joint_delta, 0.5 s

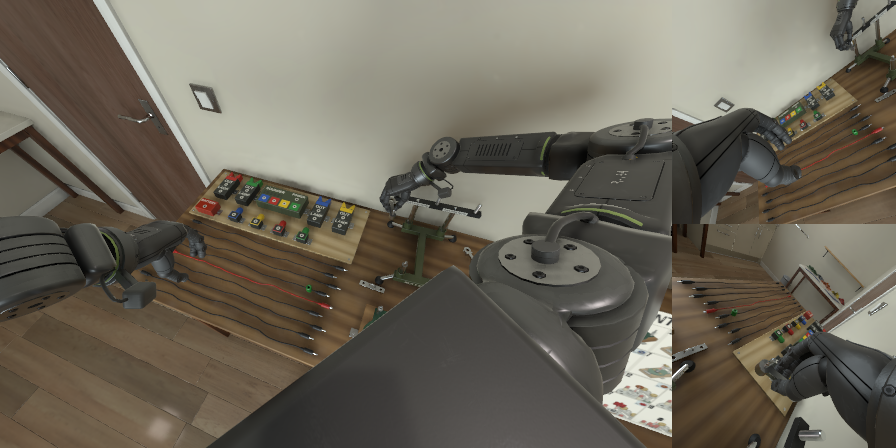R joints 58 88 -90 93 133 -40 -76, 399 -429 1024, -3 5 -100, 62 78 2, 5, tips 13 31 105, 19 49 105, 6 49 105, -8 35 47, -18 35 43. L joints 97 48 -95 136 65 -62 52, 397 51 1211, 0 0 -100, -72 70 1, 30, tips 12 -18 105, 20 -60 105, 5 -61 105, -8 -34 55, -18 -33 50. Torso joints 918. Base. Head -34 54. Camera 114 -43 1578, 48 -32 -81, -56 -83 0

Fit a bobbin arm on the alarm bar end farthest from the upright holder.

R517535528478481497556495t502517493i499491497m499492496r500499501l500500500 L500500500500500500500499t500500500m500500500r500500500l501500499 E500500
